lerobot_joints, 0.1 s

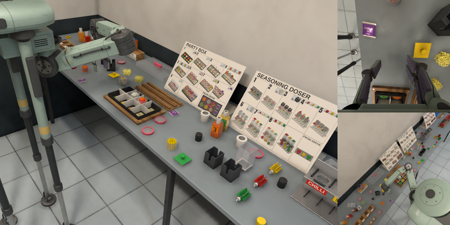R joints 47 109 -83 131 -71 84 -11, 553 125 95, 0 -1 -100, 100 8 0, 63. Torso joints 615. Base. Camera -194 -1243 819, 58 60 -55, 75 -66 7
{"j1.pos": 47.3, "j2.pos": 108.6, "j3.pos": -82.7, "j4.pos": 131.0, "j5.pos": -71.0, "j6.pos": 83.7, "j7.pos": -11.1, "grip.pos": 52, "t1.pos": 614.7, "forward.pos": 0.0, "left.pos": 0.0, "turn_left.pos": 0.0}

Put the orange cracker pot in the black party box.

{"j1.pos": 37.1, "j2.pos": 109.2, "j3.pos": -83.9, "j4.pos": 127.6, "j5.pos": -71.0, "j6.pos": 83.0, "j7.pos": -4.5, "grip.pos": 52, "t1.pos": 613.7, "forward.pos": 0.0, "left.pos": -0.3, "turn_left.pos": 0.0}
